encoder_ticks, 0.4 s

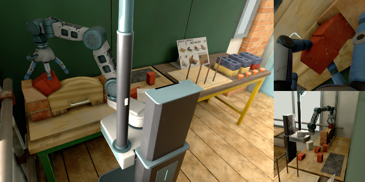R joints -23 -30 16 77 1 88 52, 450 377 272, 0 0 -100, 100 0 0, 50, tips 0 -34 157, 109 0 150, 0 34 157, -98 0 156. Torso joints 575. Base. Camera -562 424 783, 71 -45 -55, -50 -86 7
1784,1710,2225,2926,2060,3044,2642,50,0,-34,157,109,0,150,0,34,157,-98,0,156,575,0,0,2048

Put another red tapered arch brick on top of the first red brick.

1785,1710,2223,2935,2038,3035,2661,36,0,-32,156,109,0,150,0,30,155,-97,0,156,575,0,0,2048
